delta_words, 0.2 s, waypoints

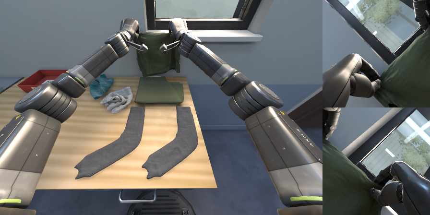R 58 174 686, -7 52 85, -24 -84 49, 2, tips 17 43 123, 20 60 126, 3 58 127, -13 52 122, -28 54 109. L -130 174 685, 4 52 85, -22 84 -50, 0, tips 15 -46 122, 17 -59 127, 4 -56 124, -12 -51 122, -28 -53 109. Base. Head -1 39. Camera 1265, 0 75 67, 100 0 0

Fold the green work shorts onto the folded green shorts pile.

R right 1 down 6 away 6 tipaway 1 cw 1 close 2t502526487i500480492m501489495r500499500l501499500 L right 1 down 5 away 3 tipaway 1t503477488i503521492m501504498r500500500l500499500 B500500500
